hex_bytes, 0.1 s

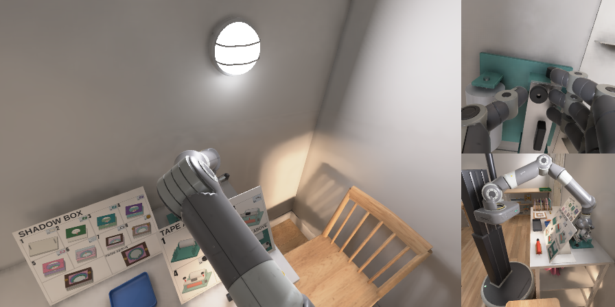R -88 842 633, 0 100 0, 58 0 -81, 28, tips 0 -27 176, 30 24 178, 0 25 178, -30 24 178. Base. Camera 937, 0 64 77, 100 0 0

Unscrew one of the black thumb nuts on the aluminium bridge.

800800800800800800E9C8007F28008007E980180082D8018007E9801800800800
